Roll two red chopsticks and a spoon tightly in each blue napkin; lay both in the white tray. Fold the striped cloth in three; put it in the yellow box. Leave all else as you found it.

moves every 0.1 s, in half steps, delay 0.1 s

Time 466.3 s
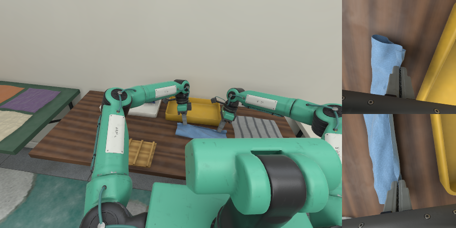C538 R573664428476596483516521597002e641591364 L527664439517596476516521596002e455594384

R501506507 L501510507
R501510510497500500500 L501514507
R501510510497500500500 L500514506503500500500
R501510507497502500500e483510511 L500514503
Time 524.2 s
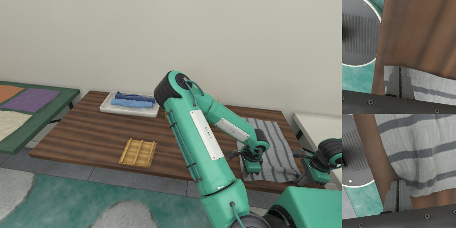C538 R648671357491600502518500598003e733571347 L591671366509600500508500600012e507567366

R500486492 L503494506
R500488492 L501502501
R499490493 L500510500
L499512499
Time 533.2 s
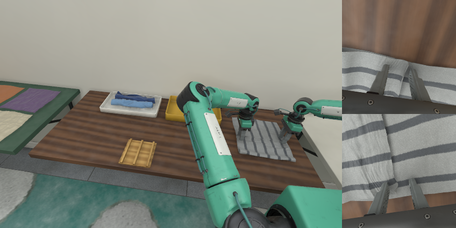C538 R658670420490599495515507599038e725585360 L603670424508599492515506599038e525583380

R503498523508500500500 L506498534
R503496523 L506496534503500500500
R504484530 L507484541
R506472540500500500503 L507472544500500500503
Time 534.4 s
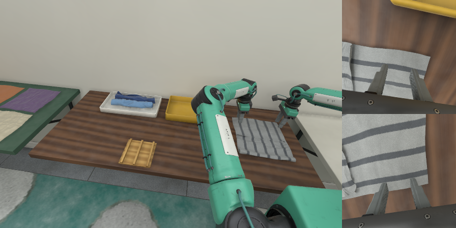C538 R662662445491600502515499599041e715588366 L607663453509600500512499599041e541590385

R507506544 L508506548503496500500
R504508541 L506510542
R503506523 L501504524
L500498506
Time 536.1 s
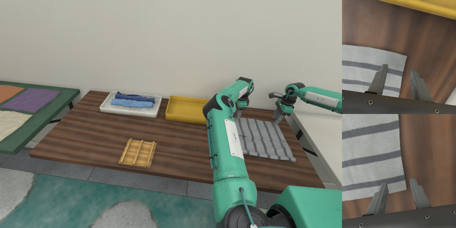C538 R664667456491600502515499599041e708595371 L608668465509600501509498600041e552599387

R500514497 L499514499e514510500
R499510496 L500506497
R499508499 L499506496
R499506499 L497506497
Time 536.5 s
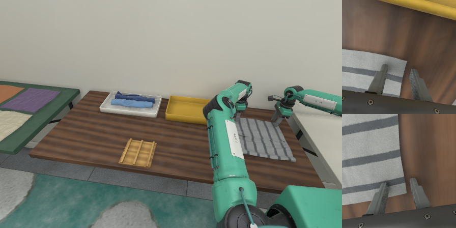C538 R665671456491600503515499599041e708597372 L608672465509600501508498600041e552600387

hold
hold
hold
L500502497
R500502497501500499495 L500502497500500500495
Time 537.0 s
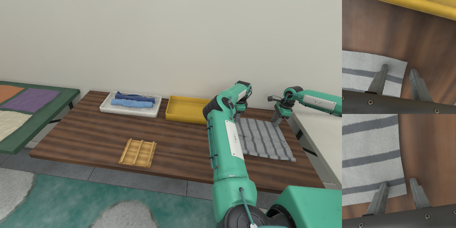C538 R665671457491600502515499599041e708597372 L607672465509600501508499600041e552600387

R499502496 L499502496
R499502493500500500491 L500502494500500500494
R499502493 L499502493
R499502493500500500497 L499502493500500500497
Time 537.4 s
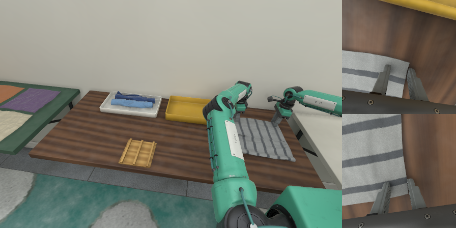C538 R665671456492600503515499599032e708597372 L608672464509600500508499600032e552600387

R499502493 L499502493
R499502493501500501496 L499502493500500500496
R499502493 L499502493
R499502493500500500496 L499502493501500499496
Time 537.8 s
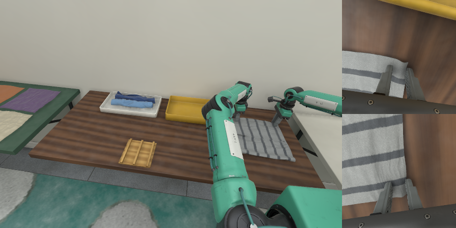C538 R664671455491600503515498599024e709597371 L607672463509600500508499600024e551600387

R499504493 L500502492
R499504493500500500496 L500502492500500500496
L499502493
R500504494500500500496 L499504493500500500496
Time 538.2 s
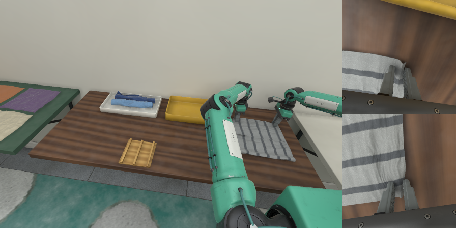C538 R664671454491600503515498599016e710596371 L607672462509600501508499600016e550599387

R499504493 L497504492
R499504493500500500497 L497502492500500500497
R500504492 L499502493
R500504492500500500495 L499504493500500500495
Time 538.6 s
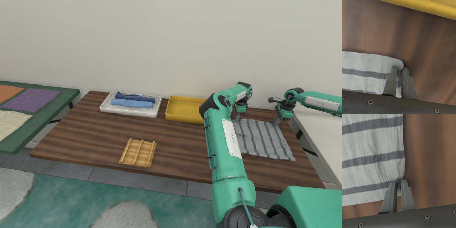C538 R664671453491600503515498599008e711596370 L607672461509600501508498600008e548598387

R500504492 L500504492
R499504493 L499504493
hold
hold
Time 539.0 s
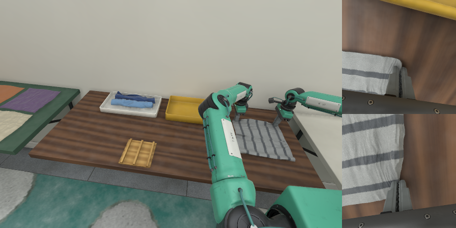C538 R664671452491600503515498599003e711595370 L607672461509600501508498600003e547598387

R500504497499500499490
hold
hold
R500488492 L500488492499502501500
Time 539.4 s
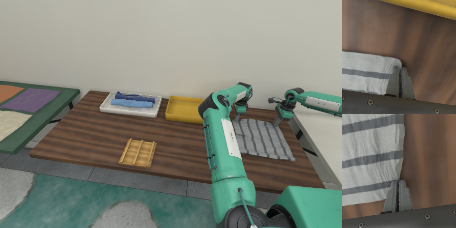C538 R664671452492600503515498599002e711595370 L607672461509600501508498600003e547598387

R499474487497500500500e497484497 L499472487
R497462483 L497460483499504499500
R494460477 L494458477499506499500
R496462473 L493462473
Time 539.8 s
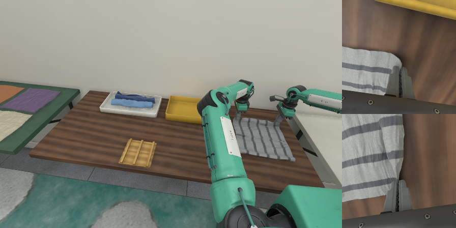C538 R663666450492600502515499599002e712592369 L607667458509600500511499599003e546594386

R494464469 L494464469501504501500
R494464463503500500500 L493466462503504500500
R494468455504500499500 L493468456504504499500
R493472450504500499500 L492472452
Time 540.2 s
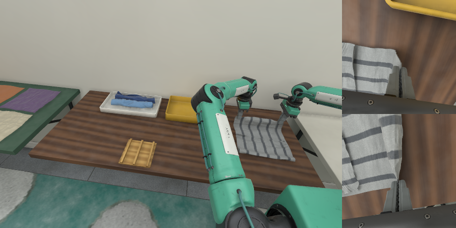C538 R662658443492600504515498599002e717585365 L606659451509600501514498599003e539587384

R493478450504500501500 L490478450503502500500
R492484449504500501500 L492484449504502499500
R490486445504500499500e518474476 L490486445504500499500
R490488442506500497500 L489488443506500500500e469470480
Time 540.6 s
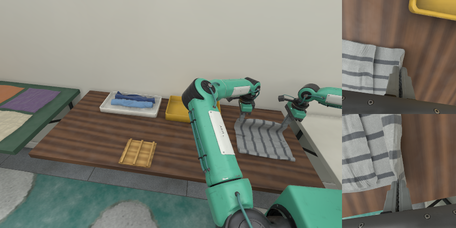C538 R661654431492599507515494599002e724580359 L604655440510599504515494599003e530580380

R490490442504500499500 L490492442506500500500e472472480
R493496442504500499500 L490498442504500499500e472480483
R492502443506500500500 L490504445504500499500
R492506443506500500500 L490508445506500500500
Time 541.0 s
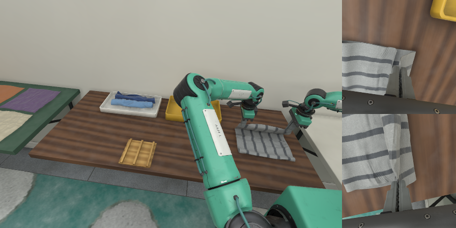C538 R659653419493599512515490598002e728574352 L602654428511599509515490598003e522573375

R492510443504500499500 L490508445
R493512448504500499500 L490512448503500500500
R492514452504500499500 L492514455504500499500
R493520456504500499500 L493520456506500500500
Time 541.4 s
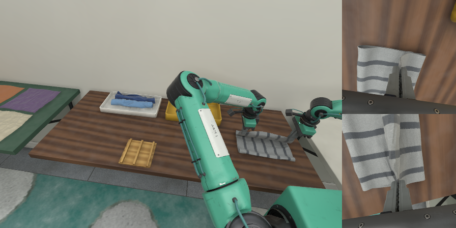C538 R657656407493599515515486598002e732572348 L601656416511599512515486598003e517570371

R496524459504500499500e503496494 L493524459506500500500
R496526462503500500500 L494526463e497496497
R494524466503500500500 L493526467
R496524470 L493524470
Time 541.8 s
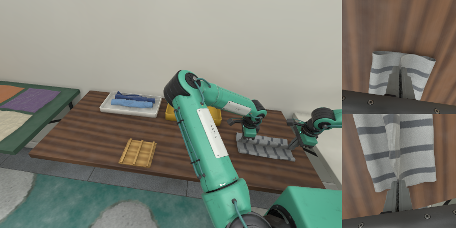C538 R656661399494598518515483597002e734571346 L599662408511598515515483597003e514569370

R496522473 L494522475
R499512484 L496512484
hold
L499498499
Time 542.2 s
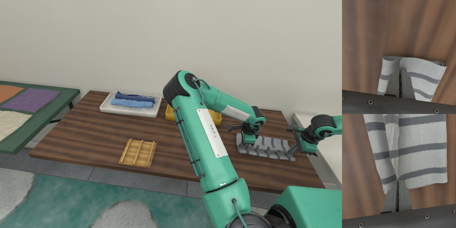C538 R655665395494598519515483597002e734572347 L599666404511598515515483597003e514569370

R499498499
hold
R500500497 L499500499503500500500
R499504493e504514504 L497504494
R499508490e508522506 L499508490
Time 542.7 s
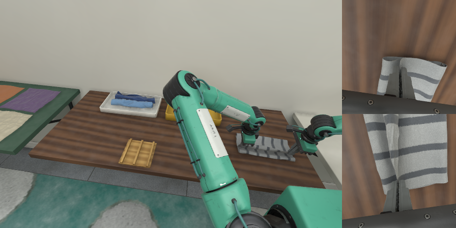C538 R655666394494598518515483597002e734572347 L599666404511598516515482597003e514569370

R500510492e511524506 L499508490
R500506492497500500512e506518506 L497506492497500500511
R500498489493500501500e503512503 L497498489493500501500
R499492487487500501518 L497492486487500501526
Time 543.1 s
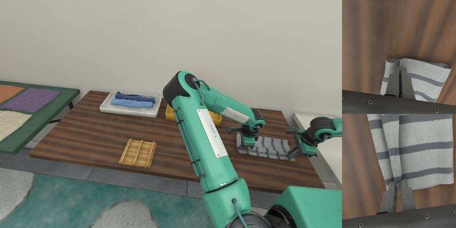C538 R655668393493598517515484598015e736576348 L598668402511598514515484598012e514570370

R497490483484500501500 L499490484483500503500
R496492479483500503510 L497494480483500503509
R494496472486500503500 L496498470486500503500
R494500466490500501500 L494500463489500503500e500500500
